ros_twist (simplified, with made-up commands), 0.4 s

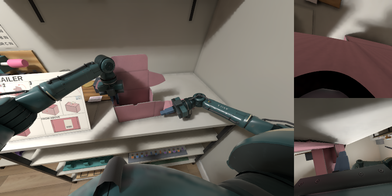R 433 -203 862, 10 94 -33, -99 10 -1, 0. L 525 38 925, 0 0 -100, -7 -100 0, 9. Base. Head -15 41. Camera 110 -23 1290, 72 -20 -66, -27 -96 0

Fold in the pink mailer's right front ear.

right_twist: {linear: {x: 0.104, y: 0.063, z: -0.001}, angular: {x: 0.02, y: 0.01, z: 0.09}}
right_gripper: {position: 0.000}
left_twist: {linear: {x: 0.000, y: 0.000, z: 0.000}, angular: {x: 0.00, y: 0.00, z: 0.00}}
left_gripper: {position: 0.000}
cmd_vel: {linear: {x: 0.000, y: 0.000}, angular: {z: 0.000}}
head: {pan: 0.00, tilt: 0.00}
